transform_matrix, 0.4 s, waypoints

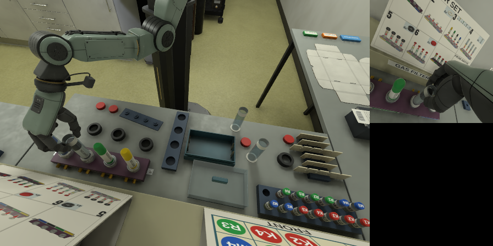R 142 -696 159, 2 1 -100, 28 -96 0, 27, tips 19 32 149, 31 78 150, 8 77 150, -14 52 68. Base. Camera 572 -648 622, -38 43 -82, 73 68 2
matrix: 0.959 0.284 0.019 0.142 0.284 -0.959 0.005 -0.696 0.020 0.000 -1.000 0.159; gripper: 0.027; thumb: 0.019 0.032 0.149; index: 0.031 0.078 0.150; middle: 0.008 0.077 0.150; ring: -0.014 0.052 0.068
base: 0.000 0.000 0.000

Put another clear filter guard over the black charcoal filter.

matrix: 0.959 0.283 0.019 0.142 0.283 -0.959 0.004 -0.697 0.019 0.001 -1.000 0.158; gripper: 0.026; thumb: 0.019 0.031 0.149; index: 0.031 0.079 0.150; middle: 0.008 0.079 0.150; ring: -0.014 0.051 0.068
